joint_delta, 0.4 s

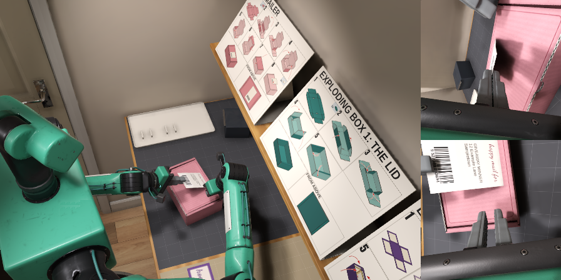R joints 57 13 -70 85 75 -81 -26, 544 83 121, -18 37 -91, 98 3 -18, 12. L joints -13 20 -29 134 -25 -64 -51, 465 170 137, 86 1 -50, -50 -1 -86, 0. Torso joints 732. Base. Camera 141 -590 1335, 32 56 -76, 89 -46 4

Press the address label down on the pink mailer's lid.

L461504498474464553533500 B500500500
